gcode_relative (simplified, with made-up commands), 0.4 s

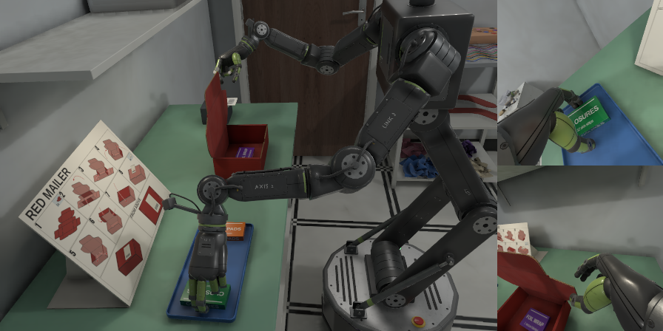R 604 -192 1043, 0 71 -71, 100 0 1, 32, tips 15 23 124, 24 70 126, 6 70 125, -10 40 66, -21 39 59. L 531 582 841, -1 0 -100, -5 -100 0, 71, tips 15 -4 125, 24 -90 126, 7 -90 126, -10 -40 66, -21 -39 60. Base. Camera 308 1133 1517, 16 -83 -53, -99 -13 -8

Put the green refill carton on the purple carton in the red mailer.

T2 G91 G1 X0.0 Y0.0 Z0.0 A0.0 B0.0 C0.0 S50.3
T2 M100 (thumb) -0.1 -9.9 0.0
T2 M100 (index) 0.0 10.9 0.0
T2 M100 (middle) 0.1 12.7 0.0
